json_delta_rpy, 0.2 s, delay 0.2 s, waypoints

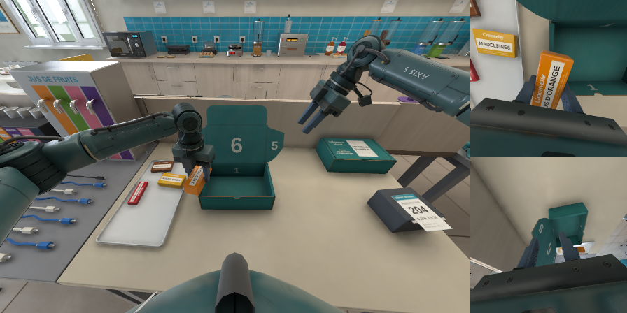R 564 -217 252, 7 41 -91, -100 0 -7, 41. L 477 118 111, 0 0 -100, -24 -97 0, 47. Base. Head 0 40. Camera 115 0 501, 77 0 -64, 0 -100 0

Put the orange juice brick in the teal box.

{"right": {"position": {"x": -1.0, "y": -0.5, "z": -0.4}, "rotation": {"roll": -0.1, "pitch": -0.2, "yaw": 0.2}}, "left": {"position": {"x": 29.9, "y": -80.0, "z": -30.0}, "rotation": {"roll": -0.3, "pitch": -0.2, "yaw": 12.7}, "grip": 0.41}, "base": {"forward": 0.2, "left": 0.3, "turn_left": 0.0}, "head": {"pan": 0.0, "tilt": 0.1}}
